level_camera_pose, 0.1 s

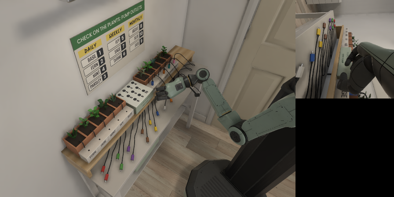R 61 764 767, -74 58 35, -57 -25 -78, 12, tips 22 34 129, 24 79 131, 8 52 89, -13 48 80. Base. Camera 884, 0 72 70, 100 0 0
R515691442426558535443475422012t500500500i500500500m500500500r500500500 B500500500

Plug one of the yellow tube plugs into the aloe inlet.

R515695435438571533432473432013i499500500m500501499
